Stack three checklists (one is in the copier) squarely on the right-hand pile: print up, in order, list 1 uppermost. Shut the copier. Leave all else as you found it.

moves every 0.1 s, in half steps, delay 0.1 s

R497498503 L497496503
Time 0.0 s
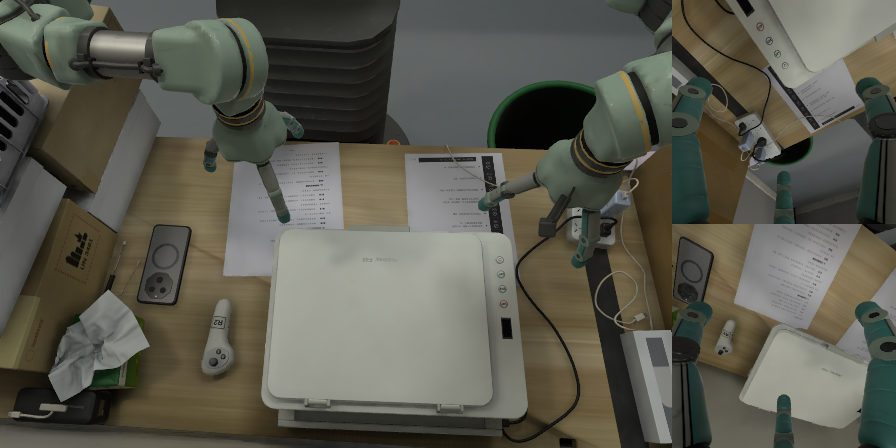C568 R466653334500600500599500489142t500418647i571541647m429541647e400602356 L567652316500600500401500510142t500582647i571459647m429459647e606612371

R497492503 L497490503
R497478503e502482499 L497478503e495482495
R498460501e502464499 L500460502e497464495
R500446502e502450499 L500446502e497448495
R500446502e502448499 L499446504e497448495
R499460504 L499458504e495458495
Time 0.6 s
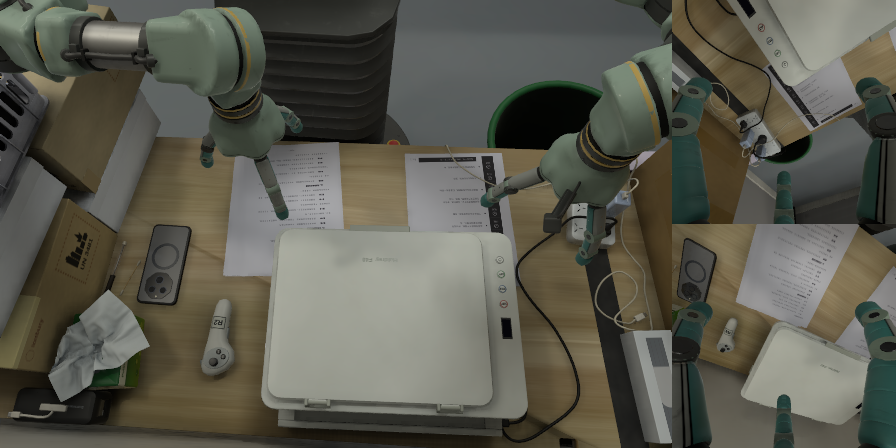C568 R466648333500600500599500489142t500418647i571541647m429541647e400598356 L567647316500600500401500510142t500582647i571459647m429459647e606607371

L497476503e495476495
Le494492492
hold
hold
hold
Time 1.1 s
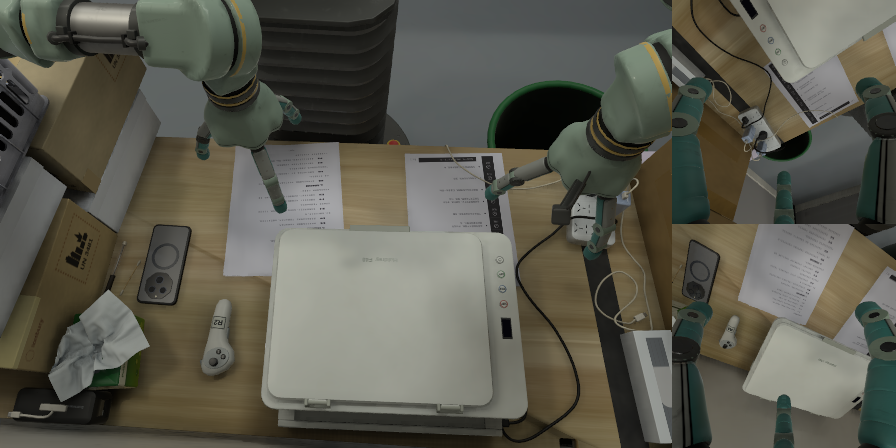C568 R466643334500600500599500489142t500418647i571541647m429541647e400593356 L567642316500600500401500510142t500582647i571459647m429459647e606602371

hold
B498502498
B492509490
B483519477
B473530464
B465539455
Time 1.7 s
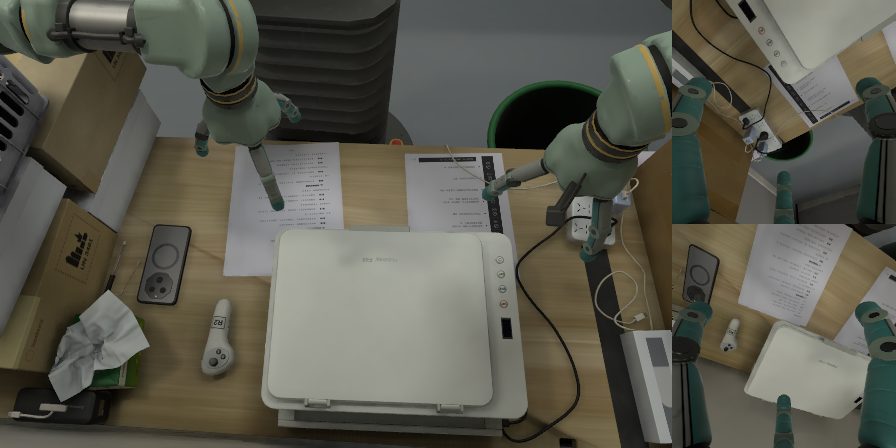C568 R466644336500600501599500486142t500418647i571541647m429541647e401593361 L566642315500600501401500513142t500582647i571459647m429459647e608602371

B460546449
B458549445
B459549444
B461546447
B466540455
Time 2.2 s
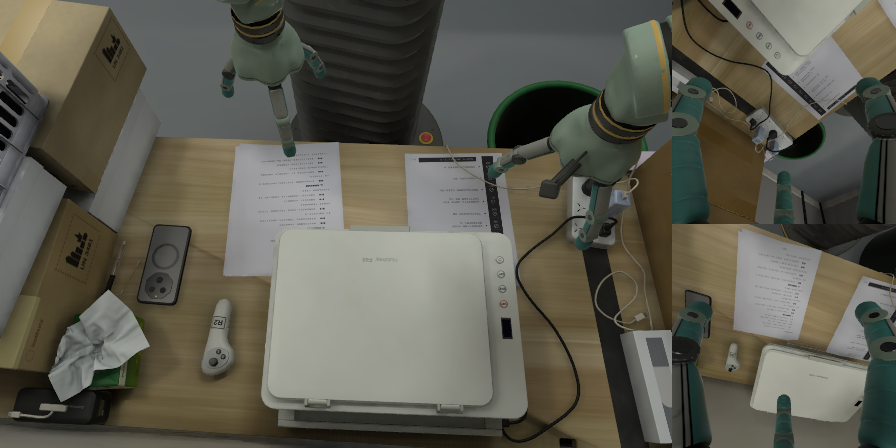C568 R474643358500600500595500469142t500418647i571541647m429541647e413593393 L568642320500600500405500530142t500582647i571459647m429459647e618602366

B473531465
B483520477
B492509489
hold
hold
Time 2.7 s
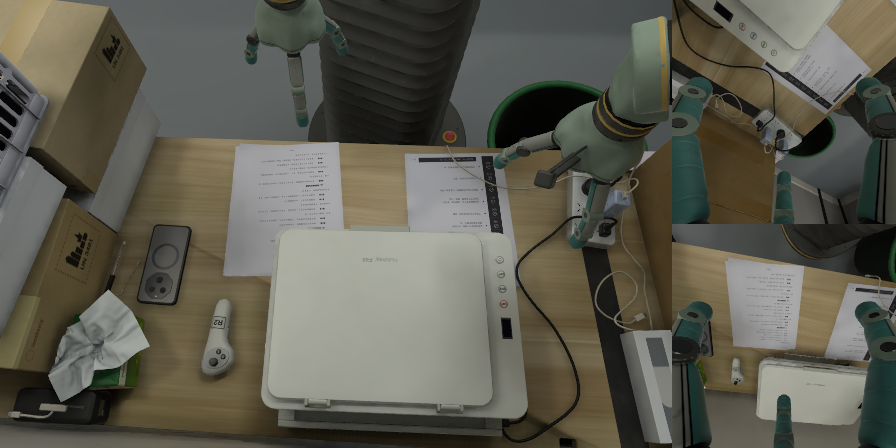C568 R479643369500600500591500459142t500418647i571541647m429541647e422593411 L569642321499600500409499541142t500582647i571459647m429459647e622602361

hold
hold
hold
hold
hold
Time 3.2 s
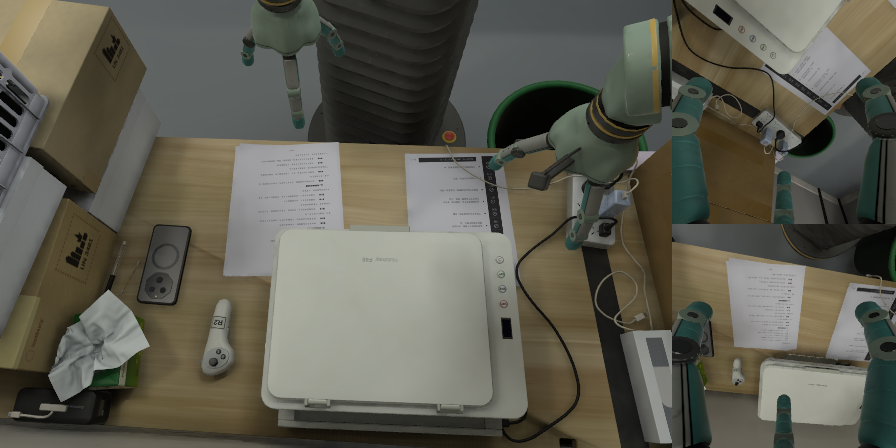C568 R478643369500600500591500459142t500418647i571541647m429541647e422593411 L568642321500600500409500541142t500582647i571459647m429459647e623602361

hold
hold
hold
hold
hold
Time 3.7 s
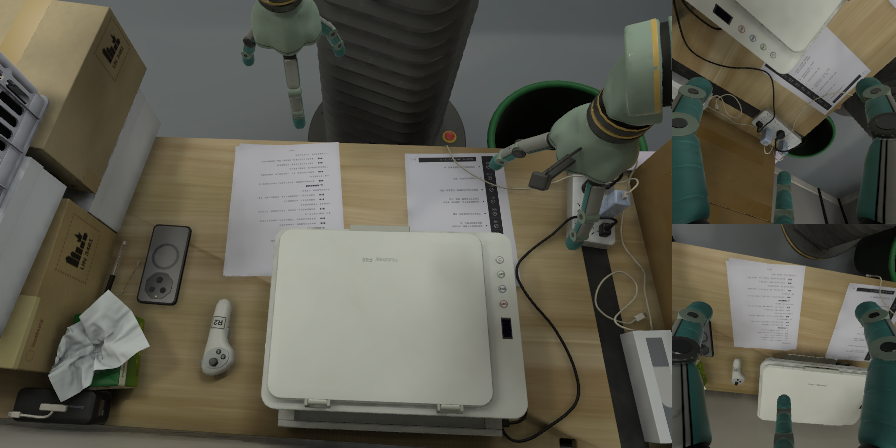C568 R478643369500600500591500459142t500418647i571541647m429541647e422593411 L568642321500600500409500541142t500582647i571459647m429459647e623602361

hold
R517530489493492490500t500502500i499499500m501499500 L492528531500484498500t500498501i497502501m503502501
R536562474487482483500t500503501i497498501m503498501 L484560559500468496500t500497501
R553592460482474475500t500503500i497499500m503499500 L479588584502456494500t500497500i498501500m502501500
R561600456480472471500t500508500i493496500m507496500 L480596592502450496500t500498500i498501501m502501501
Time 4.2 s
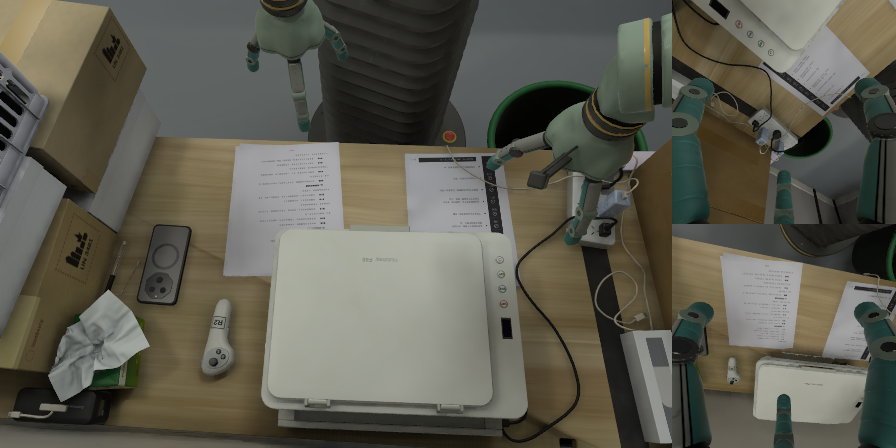C568 R481647367503600498592496462142t500420647i570540647m430540647e422597410 L568646324501600500406500535142t500581647i569460647m431460647e624605362

R565602456480470469500t500510499i491495499m509495499 L480596594502450496500t500499499i499501499m501501499
R565602456478470469500t500501501i498499501m502499501 L480596596500448496500t500496499i497502499m503502499
R565602454478470469500t500500501i499500500m501500500 L478596596502448494500
R561604454478472469500t500502500i496497500m504497500 L478598596502448496500t500496500i497502500m503502500
R561604454478472469500t500509499i492495499m508495499 L476598594502448496500t500497500i496502500m504502500
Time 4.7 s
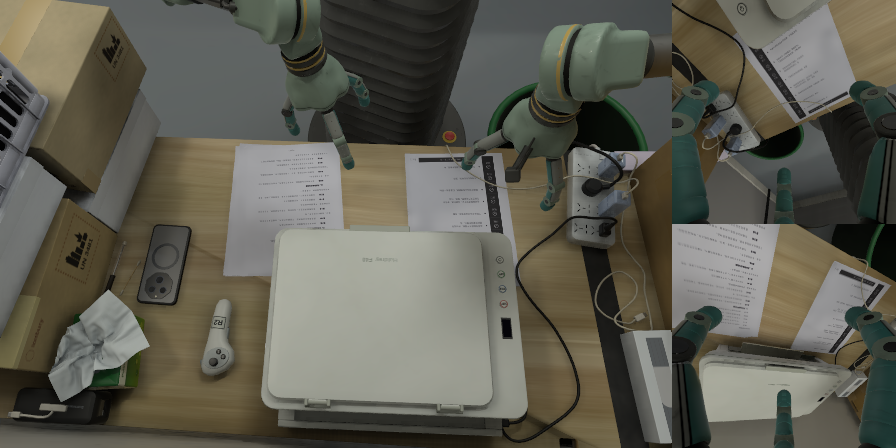C568 R494667357524596488595474483131t500426648i563537648m437537648e424619408 L564665342504600501400504502135t500575646i565462647m435463647e627618364

R561604454478472469500t500510499i492495499m508495499 L478598596502448496500t500497500i495502500m505502500
R563604454478472471500t500509499i491495499m509495499 L478598596502448494500t500497500i496502500m504502500e485584511
R563604454478472471500t500507500i490495500m510495500 L480598596502448494500t500497500i496502500m504502500
R563604454478472471500t500505500i490495500m510495500 L478598596502450494500t500497500i496503500m504503500
R563604452478472469500t500506500 L478598594500450496500t500493500i496503500m504503500
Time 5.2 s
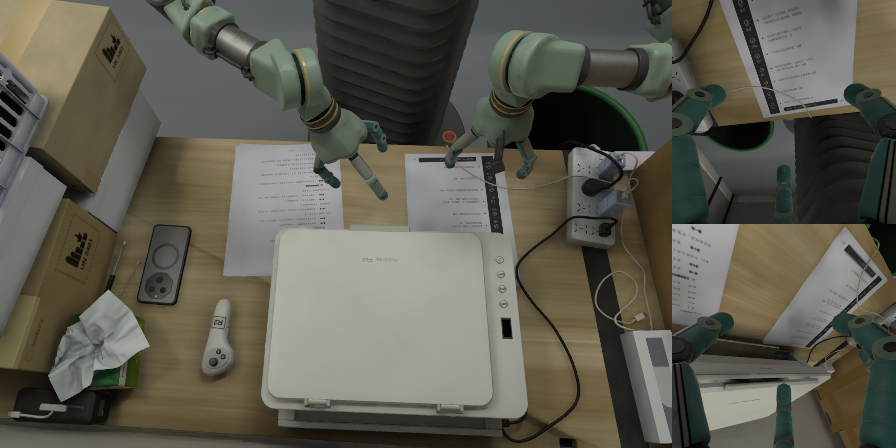C568 R507688348546587482589455506102t500439647i550529646m450529646e431640409 L560685360507600504406508467123t500571647i560465647m440465647e625633366

R563604452476472470500t500507500i496497500m504497500 L478598594500450496500t500497500i496503500m504502500
R559600454478474471500t500508500i496497500m504497500 L478598594500448496500t500494500i496502500m504502500e477572520
R544572467483482479500t500508500i496497500m504497500 L478598594502448496500t500498500i496502500m504502500e475564518
R525540484t500498500i498499500m502499500 L480592590502450496500t500497500e473550512
R508512495t500500499i495497500m505497500 L486566567502464496500t500498500e481536509
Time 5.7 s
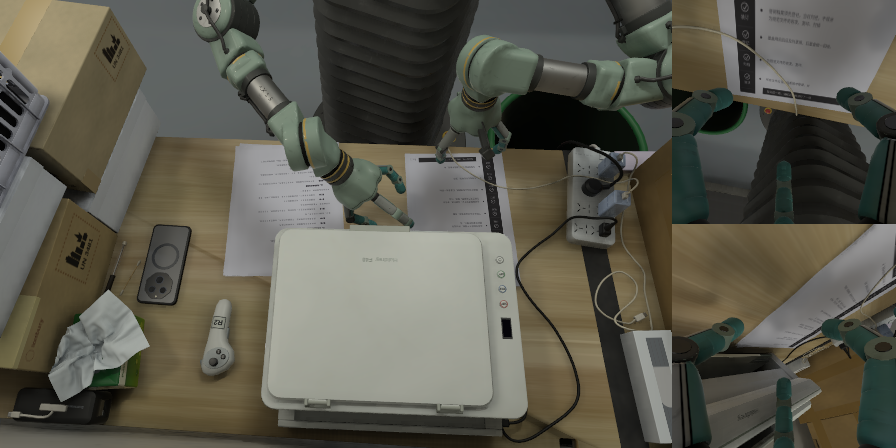C568 R520708338565574481575441529083t500449647i542524647m458524647e447657410 L556705378508599507423511437109t500563647i554469647m446469647e621648370

Rt500501500i499500500m501500500 L491536541e488518503
Rt500505500i497498500m503498500 Li496502500m504502500
Rt500503500i501500500m499500500 Lt500498500i499500500m501500500
Rt500502500i498499500m502499500 Li497502500m503502500
Rt500502500i501501500m499501500 Li501499500m499499500
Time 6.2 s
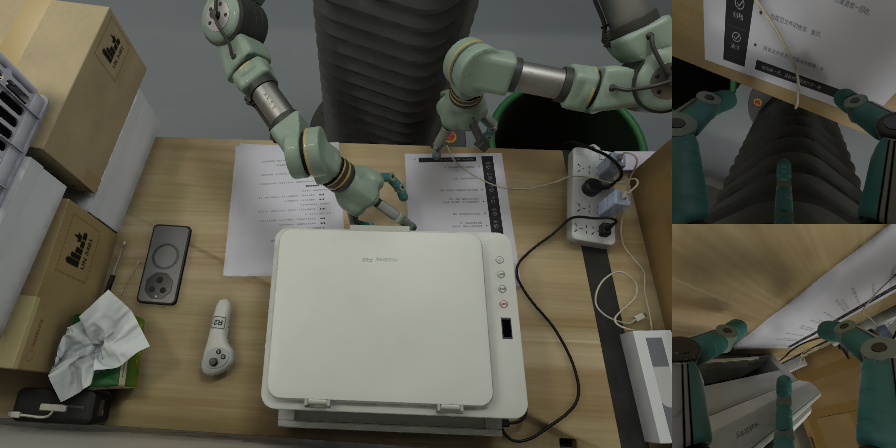C568 R521710337567572480574440531077t500452647i539522647m461522647e448658411 L554714386508599509434512426103t500561646i551471647m449470647e618653371

Rt500502500
hold
R498494504500498500500 L498494504m499500500
R498492506
hold
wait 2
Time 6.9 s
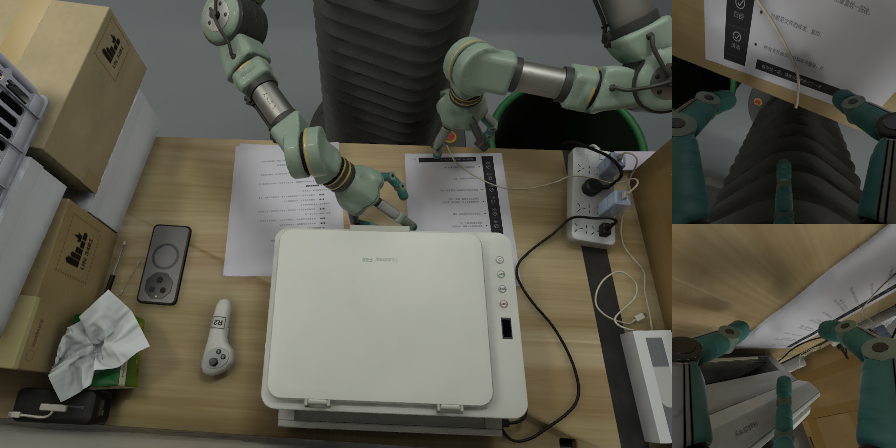C568 R521709337567572481574440532076t500454647i540523647m460523647e448658410 L554714386508599509434513426103t500560646i551470647m448470647e618653371

R506500504496500500500 L500510502
R514504503494498500500 L498524502
R522506505492496503500 L498536502
R524508504492496503500 L500538500
R524508504492496503500 L507528486
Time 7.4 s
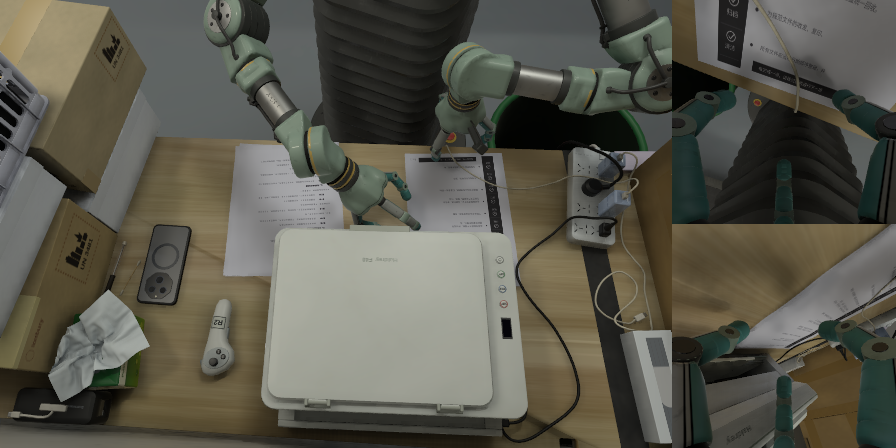C568 R523710337567572480574442534076t500454647i540523647m460523647e449658411 L554718386508599510434513426103t500560646i551470647m448470647e618654372

R524508504492496503500 L516514473
R524508504492496503500 L521504458
R524506504490496503500 L523500452
R524508504490496503500 L517498451
R522506505490496503500 L511498451
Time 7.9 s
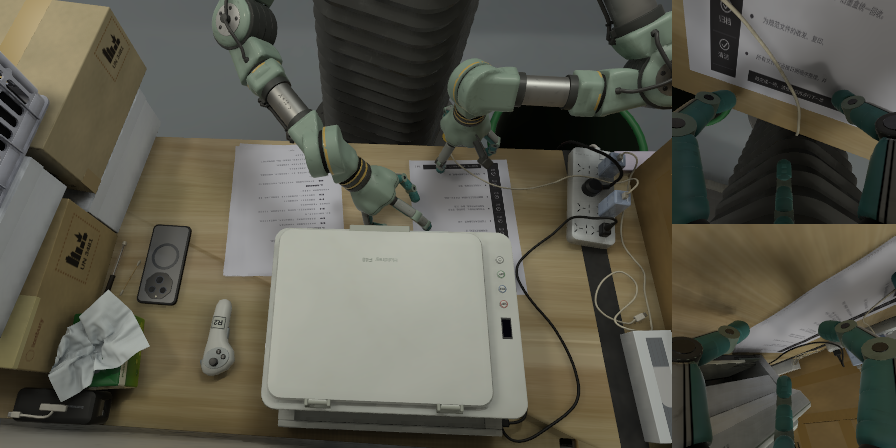C568 R528712338566572478574445540076t500454647i540523647m460523647e452660410 L557721380508599509434512426103t500560646i551470647m448470647e621653373

R516504503 L504498466
hold
Lt500501500
hold
hold
R522500503 Lt500502500
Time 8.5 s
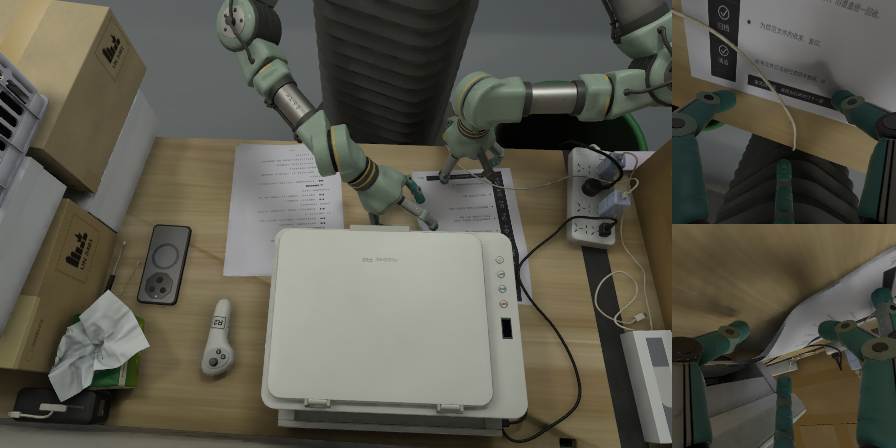C568 R530713338565572476574447543076t500454647i540523647m460523647e454661411 L558721374508599509434512426103t500559646i551470647m448470647e622651373

R546502501
R566504502
R574502501
R574502501
R570502501502502500500t500504500i496498500m504498500
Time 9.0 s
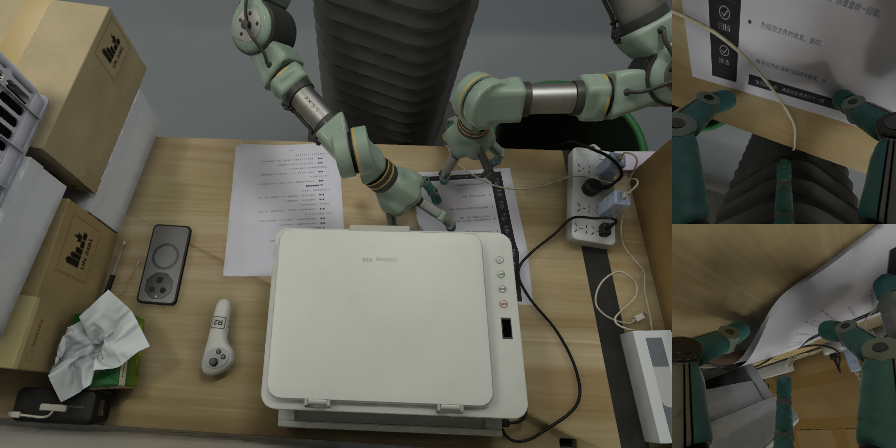C568 R540714337565572476573447543076t500454647i540523647m460523647e461661409 L558721374508599509434512426104t500560646i551470647m448470647e622651373

R546502499510512497500t500505500i496497500m504497500 Lt500501501
R516500499518522493500t500509500i492495500m508495500
R492498497525530490500t500512500i490494500m510494500 L498490502
R482496497529532488500t500502500i497499500m503499500 L498482504
R480496497531534488500t500503499i496498499m504498499 L498474504
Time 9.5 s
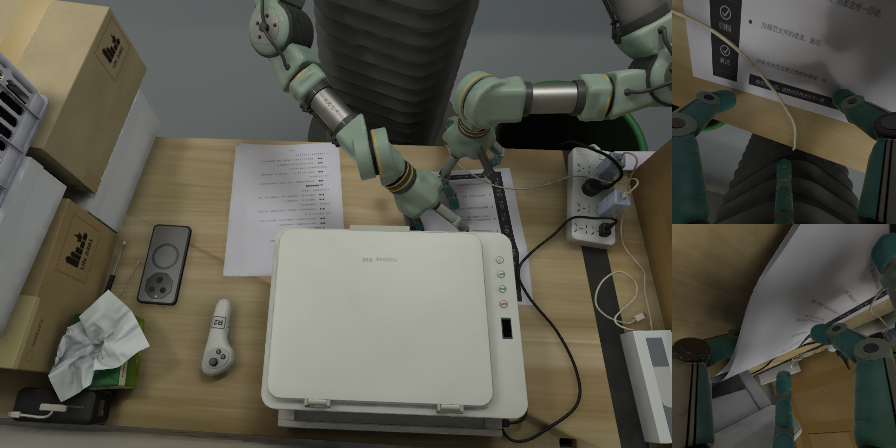C568 R547715336565572476575441529056t500465647i531518647m469518647e468661408 L558720374508599509434512426104t500561647i551470647m448470647e622651373

R478496497531534490500t500506500i495497500m505497500 L500468506t500499499
R478496497531534490500t500512500i490494500m510494500 L500466506
R480496497529532490500t500511500i490494500m510494500 L500468506
R484496499522524493500t500512500i490494500m510494500
Rt500509500i492495500m508495500 L498486504
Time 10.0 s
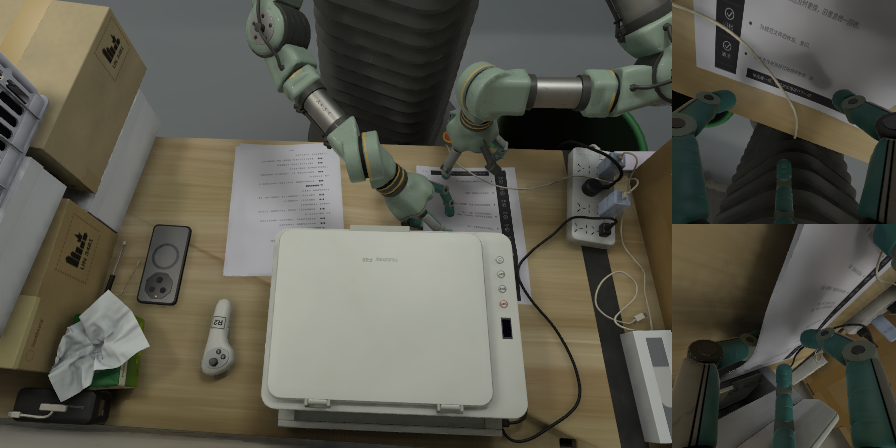C568 R543715335565572476574432498035t500475646i522513647m478513647e467662408 L558715375508599509434512426103t500560646i551470647m448470647e623649371

Rt500502499i497498499m503498499
Rt500502500i497499500m503499500
Rt500504500i496498500m504498500
Rt500509501i494497501m506496501
Rt500504500i496497500m504497500
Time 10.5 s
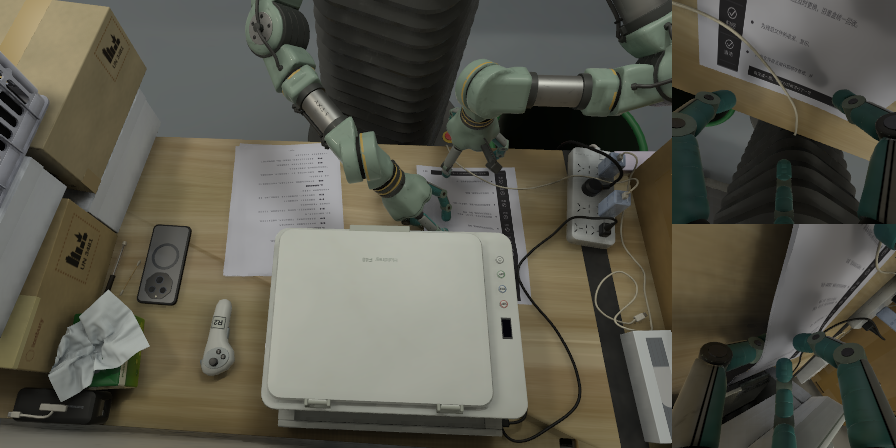C568 R542715335565572476573432493019t500483646i515509647m485509647e467662409 L558714375508599509434513426103t500560646i551470647m448470647e623648371

Rt500505500i495497500m505497500
Rt500503499i496497498m504498498
hold
Rm503499499
R496496506i498499499m502499499 L496492502
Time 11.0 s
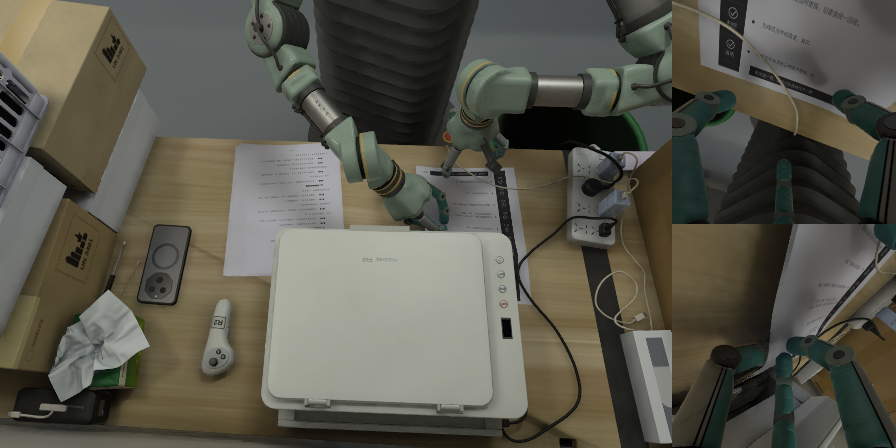C568 R542715335565572476573432493006t500489646i510506646m491506646e467662409 L558714375508599509434513426103t500560646i551470647m448470647e623648371

R485496515 L484466501
R466496524 L470434500
R444492534 L460408499
R422490537500498500500m501499500 L456402501
R408486538500496500500 L468426502
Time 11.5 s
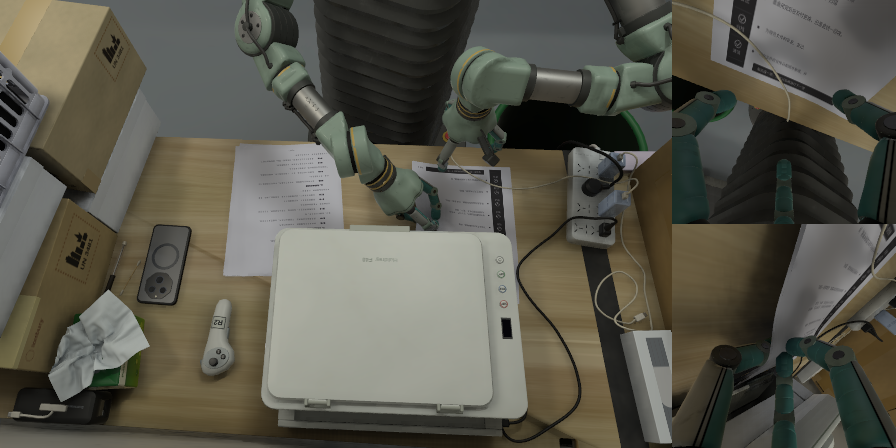C568 R537715338565572476573432493005t500489646i509506646m492505645e461663411 L554704375508599509434512426103t500560646i551470647m448470647e620646368

R398484537 L482456503
R394480535500494500500 L494482502
R394476533500494500500
R392474529500492500500
R392472527500492500500
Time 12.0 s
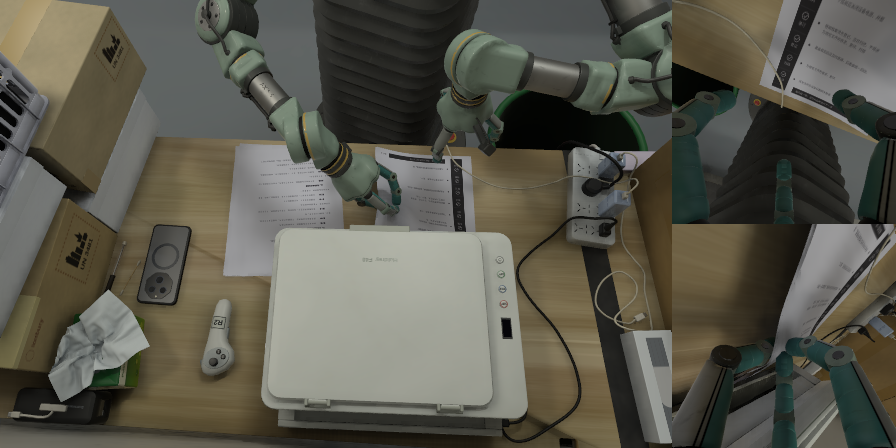C568 R517712345566572478573432495004t500489646i509505645m492505646e443663417 L551697375508599509434513426103t500560646i551470647m448470647e615642364

R389472523500492500500
R389468519500492500500
R391466515500492500500
R391466515500492502500i499499500
R391466515500492502500
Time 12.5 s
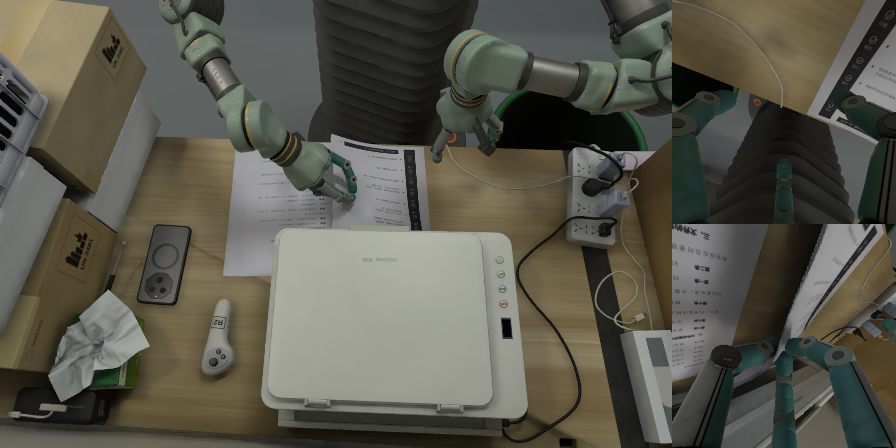C568 R495706349566572482574432499004t500489646i508505645m492505646e427659423 L551697375508599509434513426103t500560646i551470647m448470647e615642364

R395468515500492502500
R423476511
R456484507500496500500t500502499
hold
Rm501499500
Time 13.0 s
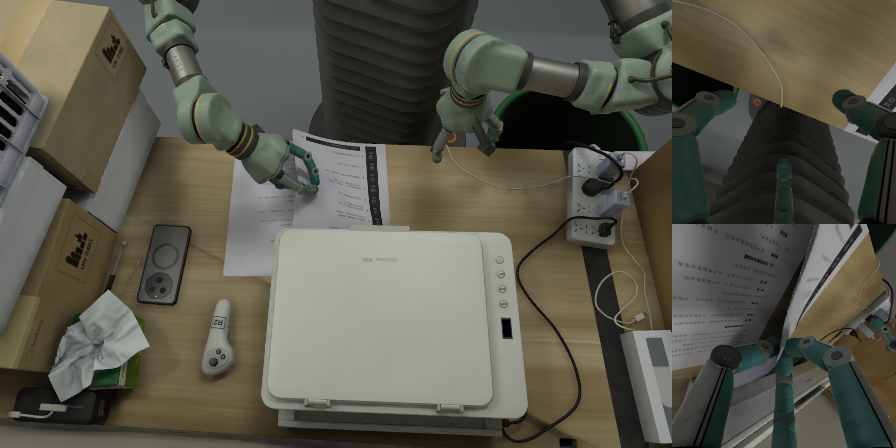C568 R479702351567573484574433502003t500489646i508505646m492505646e418653427 L551697375508599509434513426103t500560646i551470647m448470647e616642364

hold
hold
hold
hold
R500498502
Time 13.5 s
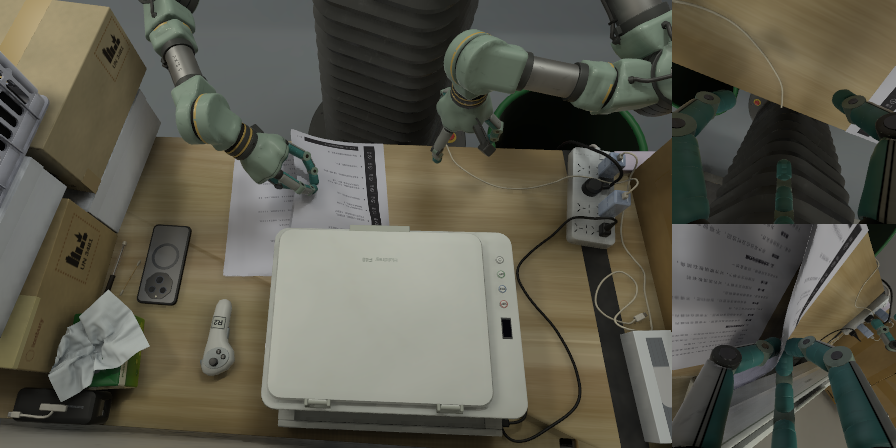C568 R479702351567573485574433502003t500489646i508505646m493505646e418652427 L551697375508599509434513426103t500560646i551470647m448470647e616642364

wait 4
R500498504
R484498503
R456500501500498500500
R426500501
R408500500
R402500501500498500500
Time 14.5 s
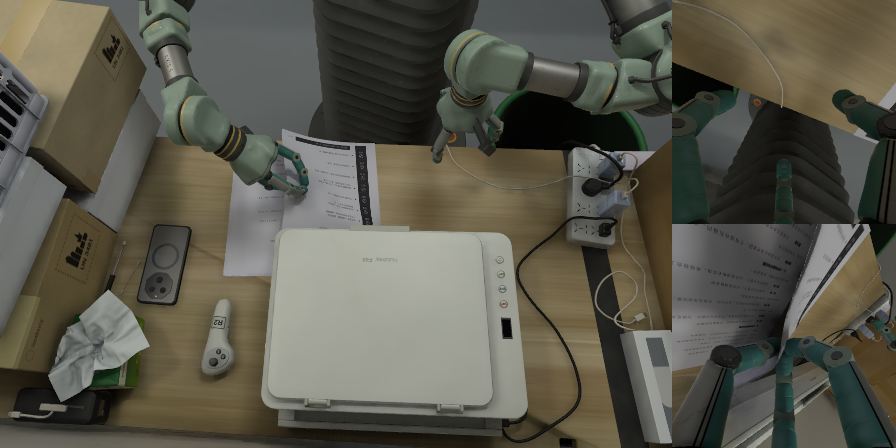C568 R472702351567573485574433503003t500489646i508505646m493505646e417652428 L551697375508599509434513426103t500560646i551470647m448470647e615642364

R402500501
R406508500500496500500
R416522500
R432540501
R448558501
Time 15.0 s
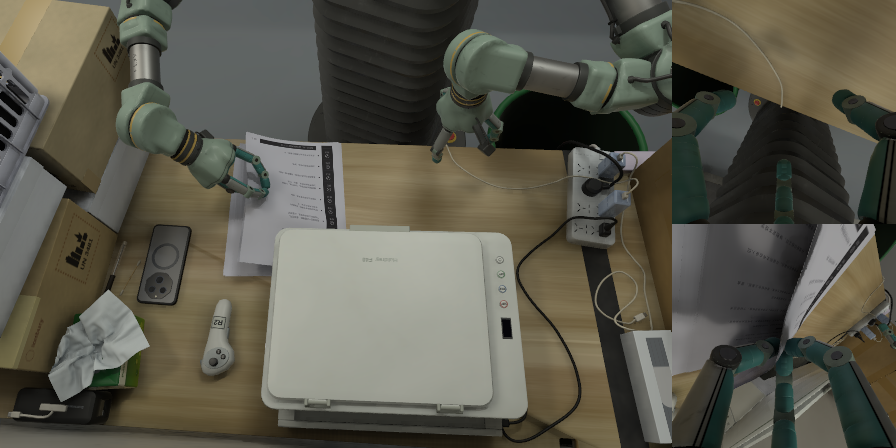C568 R454705350567573486574433504003t500489646i508505646m493505646e414648428 L551697375508599509434513426103t500560646i551470647m448470647e615642364

R460568503
R470572502m501499499
R478558501
R488536503
hold
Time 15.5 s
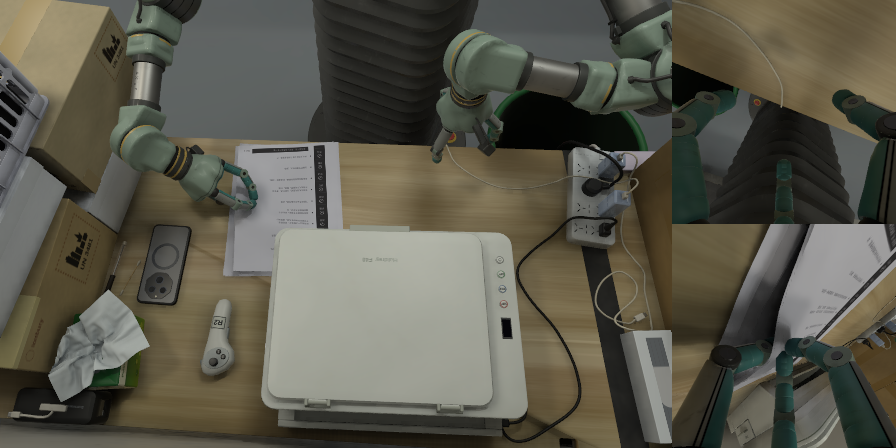C568 R446718350567573487574433504004t500489646i508505646m493505646e420651424 L551697375508599509434513426103t500560646i551470647m448470647e615642364

R500502504
hold
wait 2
R498498502 L459502491
R496498502 L417504481
R494500502 L380508472e377514454
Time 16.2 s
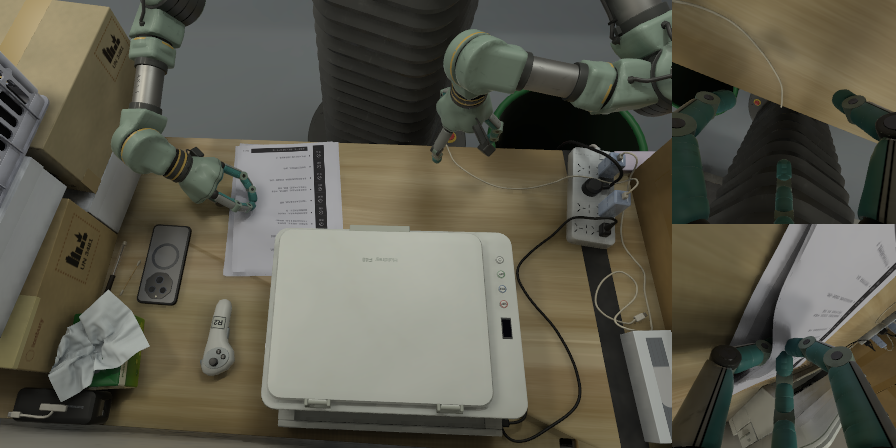C568 R446719350567573487574433504004t500489646i508505646m493505646e421651423 L550697375508599509434513426103t500560646i551470647m448470647e615642363

R494500502 L368510471e365510457
R500496502t500500499i501500500m499500500 L364510469e365494459
R508488503t500498500i504501500m496502500 L366508471e366490467
R514486505t500489500i512506501m488507501 L366508469
R514490505t500495500i506503501m493503501 L370510471
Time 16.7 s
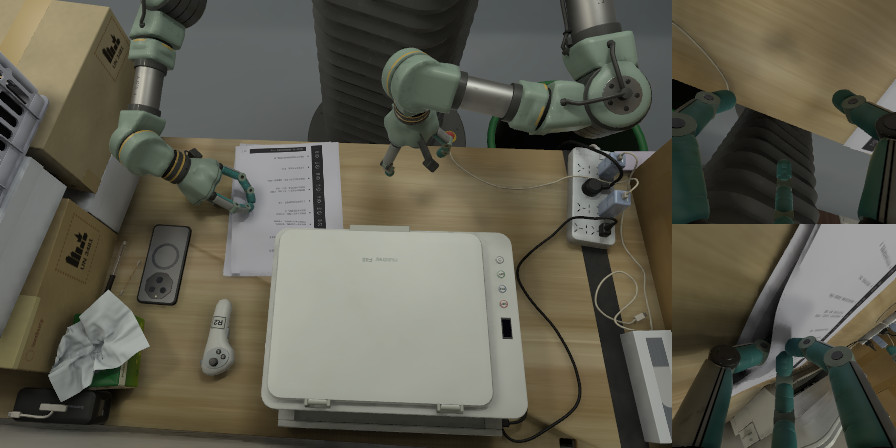C568 R445719350567573487574433504005t500488646i509505646m492505645e422651422 L525700368509599510434513426103t500560646i551470647m448470647e590644355

R512498505t500489500i510506501m489506501 L374514472
R510504505t500492500i507504500m492504500 L380520476
Rm494504500 L390528479e390496507
L399534485
L409542488
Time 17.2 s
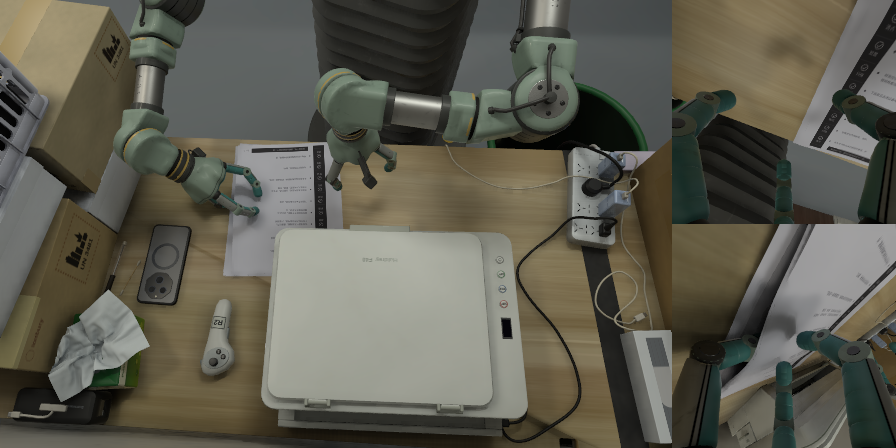C568 R447719350567573486574433504032t500477645i521512646m479512646e421652423 L500704363509599510434513426103t500560646i551470647m448470647e565643354

Rt500496502 L417548493
Rt500495502 L425554495
L434554498
Rt500494502 L454538499
Rt500493502 L474520502
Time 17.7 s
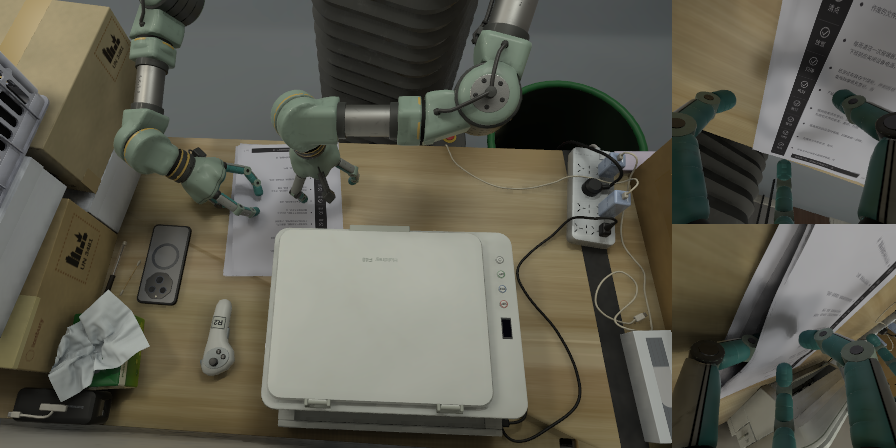C568 R447719350567573486574433504034t500477645i522513646m478513646e421652423 L483713361509599510434513426103t500560646i551470647m448470647e548646359

Rt500493503
Rt500492503 L500500502
Rt500492503
Rt500492503
Rt500492503
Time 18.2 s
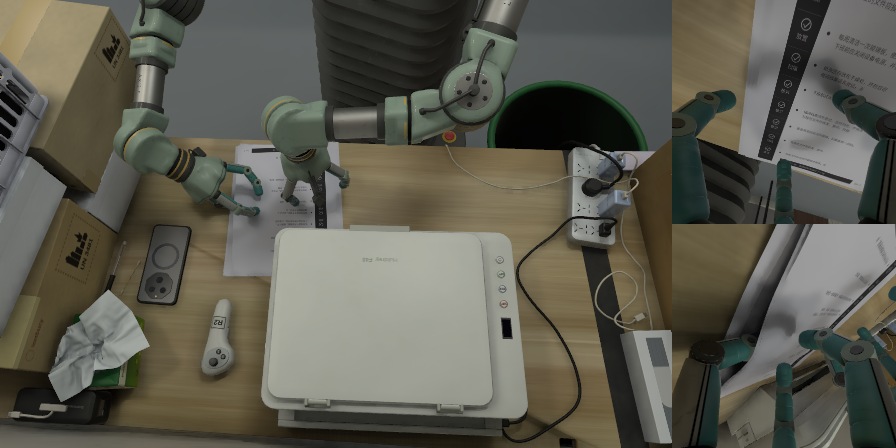C568 R447719350567573486574433504034t500476646i522513646m478513646e421652423 L480716361509599509434513426103t500560646i551470647m448470647e544647361

Rt500491503
L504498500
hold
Rt500490502
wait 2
Rt500490503 L502504500
R502504504t500490503 L502510500
Rt500489503 L502516502
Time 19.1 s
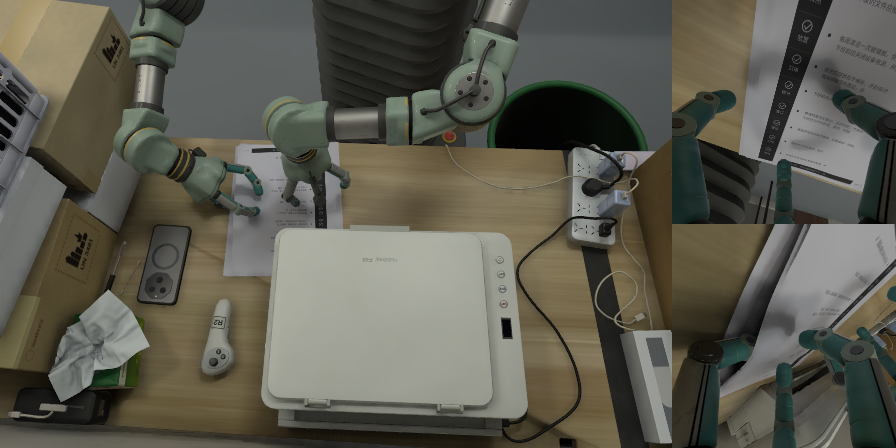C568 R447719350567573486574433504035t500475646i522513646m478513646e421651423 L480716361508599509434513426103t500560646i551470647m448470647e545648361

L502518502
L512512501e506500500
L522506503e516496493
L532500502e527494488
Rt500488503 L536500502e531498488
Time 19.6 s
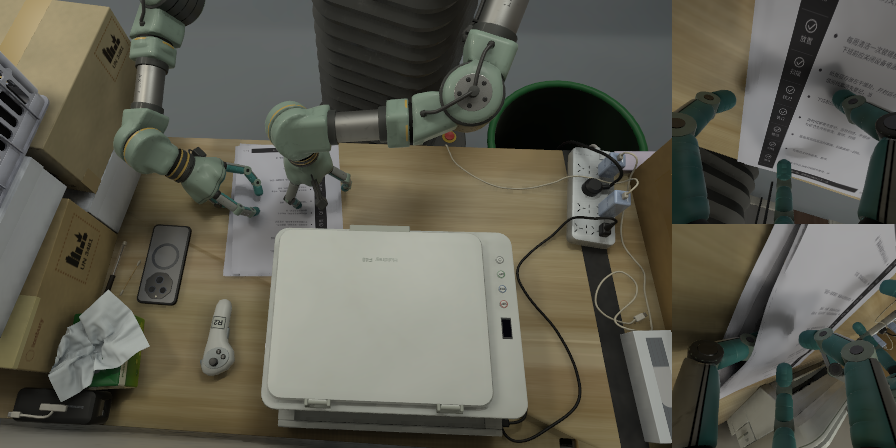C568 R447718350567573486574433504035t500475646i522513646m478513646e421651423 L481720361509599509434513426103t500560646i551470647m448470647e546649361

L536498502
L534498502
L526498502
hold
hold
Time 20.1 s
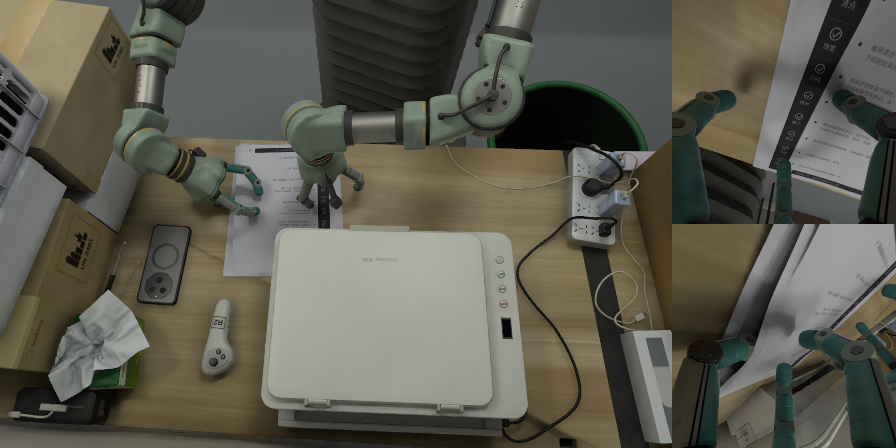C568 R447718350567573486574433504035t500475646i522513646m478513646e421651423 L488720361508599509434512426103t500560646i551470647m448470647e552648359

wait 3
L502498500
L512498501
L524498502
Rt500489503 L534498502
L536498502
